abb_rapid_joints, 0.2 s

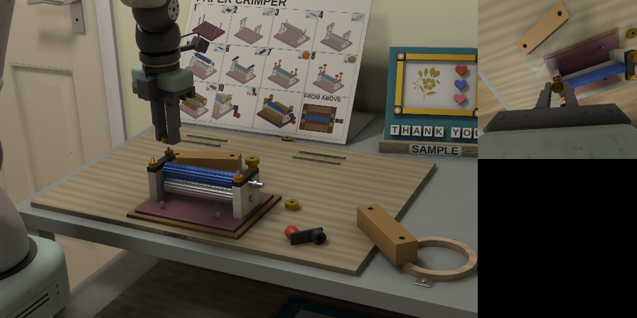R joints 46 14 37 125 -12 44 -166, 419 -86 127, 1 0 -100, -26 -97 0, 23. Torso joints 470. Camera -659 -831 611, 81 45 -38, 47 -88 -5
MoveAbsJ [45.6,13.9,36.5,125.1,-12.2,44.0,-166.1], vmax, fine, tool0;
g_MoveTo 23.1;
Set_torso [470.1];

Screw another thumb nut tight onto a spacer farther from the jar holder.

MoveAbsJ [45.7,13.9,36.6,125.0,-11.9,44.1,-166.3], vmax, fine, tool0;
g_MoveTo 17.8;
